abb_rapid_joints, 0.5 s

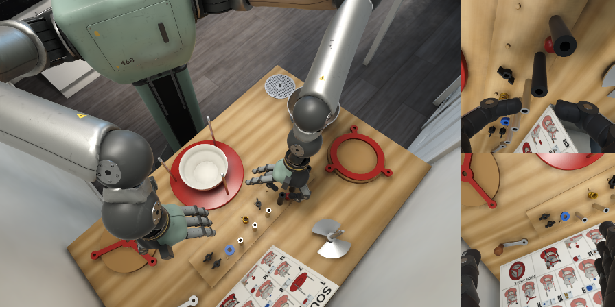R joints 126 8 -124 76 -72 41 64, 604 -78 284, 0 0 -100, 0 100 0, 126, tips 0 -75 145, 23 74 147, 0 74 147, -23 74 147. L joints 107 47 -119 104 -56 6 8, 569 215 109, 17 -20 -97, 76 64 0, 32, tips 0 26 129, 23 -102 129, 0 -24 131, -23 -103 129. Torso joints 778. Base. Camera 745 38 873, -42 10 -90, 37 92 -7
T_ROB_R: MoveAbsJ [125.7,8.5,-123.6,76.0,-72.1,40.7,63.5], vmax, fine, tool0;
T_ROB_R: g_MoveTo 126.1;
T_ROB_R: Set_thumb [0.0,-75.3,145.1];
T_ROB_R: Set_index [23.0,73.6,146.7];
T_ROB_R: Set_middle [0.0,73.6,146.7];
T_ROB_R: Set_ring [-23.0,73.6,146.7];
T_ROB_L: MoveAbsJ [107.2,46.6,-118.8,104.3,-56.3,5.6,7.8], vmax, fine, tool0;
T_ROB_L: g_MoveTo 32.0;
T_ROB_L: Set_thumb [0.0,25.7,129.2];
T_ROB_L: Set_index [23.0,-102.3,129.1];
T_ROB_L: Set_middle [0.0,-24.0,130.8];
T_ROB_L: Set_ring [-23.0,-102.8,128.8];
Set_torso [777.7];
Set_base [0.0,0.0,0.0];

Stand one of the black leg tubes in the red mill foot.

T_ROB_L: MoveAbsJ [104.7,45.8,-121.0,103.4,-52.7,3.5,7.5], vmax, fine, tool0;
T_ROB_L: g_MoveTo 31.7;
T_ROB_L: Set_thumb [0.0,25.4,129.1];
T_ROB_L: Set_index [23.0,-102.4,129.0];
T_ROB_L: Set_middle [0.0,-24.1,131.3];
T_ROB_L: Set_ring [-23.0,-102.3,128.4];
